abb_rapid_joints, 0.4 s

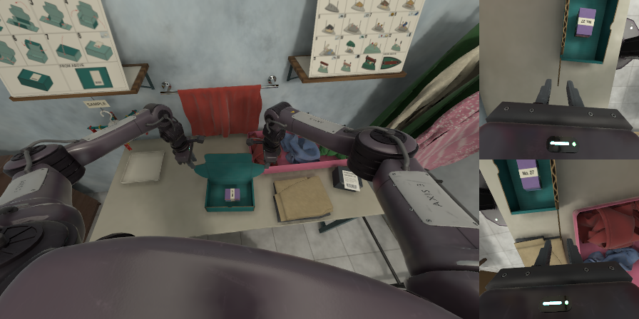R joints 79 6 -102 53 -73 -2 38, 562 -39 228, 0 0 -100, 98 18 0, 30. L joints 55 54 -67 83 -76 -12 33, 499 300 233, 3 -14 -99, -98 -20 0, 30. Torso joints 901. Base. Head 10 55. Camera 128 15 860, 56 10 -82, 17 -99 0
T_ROB_R: MoveAbsJ [78.6,5.5,-101.7,53.1,-72.7,-1.8,38.3], vmax, fine, tool0;
T_ROB_R: g_MoveTo 30.3;
T_ROB_L: MoveAbsJ [55.4,54.4,-67.0,83.2,-76.4,-11.8,33.3], vmax, fine, tool0;
T_ROB_L: g_MoveTo 30.0;
Set_torso [900.6];
Set_base [0.0,0.0,0.0];
Set_head [9.9,55.0];

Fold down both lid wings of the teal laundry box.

T_ROB_R: MoveAbsJ [76.0,2.6,-103.2,47.3,-70.7,-1.0,35.6], vmax, fine, tool0;
T_ROB_L: MoveAbsJ [53.4,51.5,-68.5,78.7,-73.1,-13.0,30.9], vmax, fine, tool0;
Set_base [0.0,0.2,0.0];
Set_head [9.8,55.0];
